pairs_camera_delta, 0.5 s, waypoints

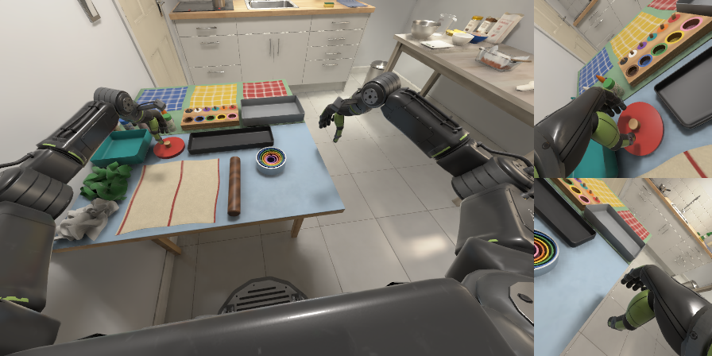R 225 -169 647, 0 61 79, -36 -74 57, 70, tips 15 4 125, 21 90 126, 4 89 126, -12 90 122, -27 91 108. L -407 -166 695, 0 62 79, 14 78 -61, 48, tips 15 -15 125, 21 -78 125, 4 -78 125, -12 -79 122, -28 -81 109. Base. Camera 518, 0 -61 -79

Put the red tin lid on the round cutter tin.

R: position x=+0 y=+0 z=+0 grip=-1 thumb thumb_x=+0 thumb_y=+0 thumb_z=+0 index index_x=+0 index_y=+0 index_z=+0 middle middle_x=+0 middle_y=+0 middle_z=+0 ring ring_x=+0 ring_y=+0 ring_z=+0 little little_x=+0 little_y=+0 little_z=+0 | L: position x=-2 y=+11 z=+13 grip=-9 thumb thumb_x=+0 thumb_y=-3 thumb_z=+0 index index_x=+0 index_y=+4 index_z=+1 middle middle_x=+0 middle_y=+3 middle_z=+0 ring ring_x=+0 ring_y=+4 ring_z=+0 little little_x=+0 little_y=+4 little_z=+0 | base forward=+0 left=+0 turn_left=+0.0
